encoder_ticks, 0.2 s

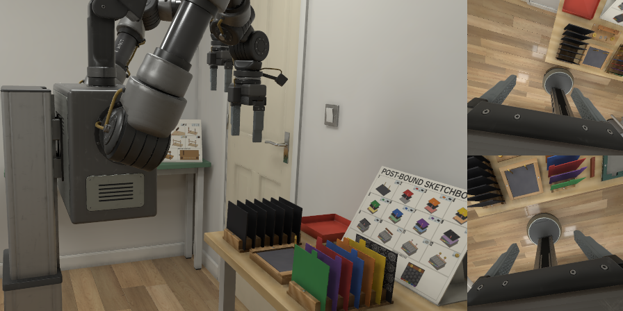R joints 160 10 -128 122 -35 48 -158, 371 -100 396, 0 0 -100, 0 -100 0, 110. L joints 155 23 -146 83 -84 58 123, 493 352 490, 0 0 -100, 0 -100 0, 110. Torso joints 737. Base. Camera -145 -1144 544, 42 89 -17, 91 -42 3
3863,2166,593,3432,1655,2593,252,110,3807,2306,383,2990,1095,2707,3444,110,737,0,0,2048

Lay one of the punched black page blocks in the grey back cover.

3863,2165,593,3431,1655,2593,253,110,3807,2307,383,2989,1095,2707,3443,110,737,0,0,2047
